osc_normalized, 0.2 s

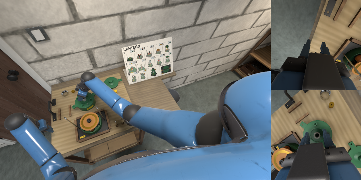R 619 164 122, 20 45 -87, 91 -41 0, 47. L 460 393 92, 8 4 -100, 17 -99 -2, 38. Base. Camera 97 -25 815, 52 -20 -83, -36 -93 0

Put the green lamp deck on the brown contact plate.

[0.004, 0.000, -0.062, 0.000, 0.000, 0.000, 0.00, 0.000, 0.000, 0.000, 0.000, 0.000, 0.000, 0.19, 0.000, 0.000, 0.000]
